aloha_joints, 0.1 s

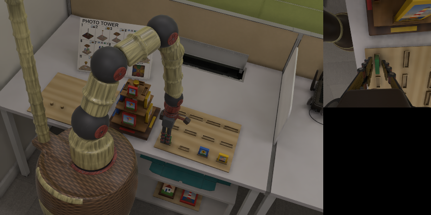R joints 12 21 51 96 1 12 -118, 454 -87 51, -1 0 -100, 97 26 0, 30. Torso joints 307. Base. Camera -556 -586 1454, 60 33 -73, 56 -82 9
[0.207, 0.370, 0.885, 1.684, 0.013, 0.205, -2.051, 0.23, 0.307, 0.000, 0.000, 0.000]

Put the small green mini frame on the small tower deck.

[0.206, 0.370, 0.883, 1.682, 0.011, 0.209, -2.048, 0.00, 0.307, 0.000, 0.000, 0.000]
